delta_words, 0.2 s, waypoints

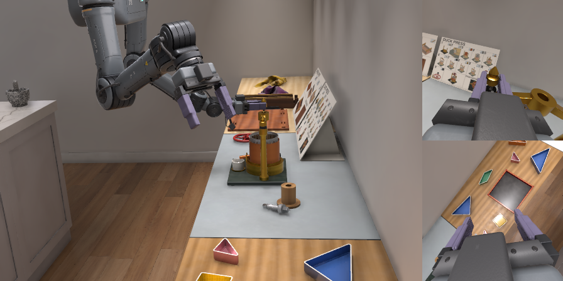R -13 282 1055, 34 84 -42, -78 0 -63, 94. L 189 487 1980, 99 5 15, 14 3 -99, 27. Base. Camera 758, -2 30 95, 100 5 0

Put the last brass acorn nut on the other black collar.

R right 0 L down 1 tipnear 1 tipright 1 close 27 B500500500
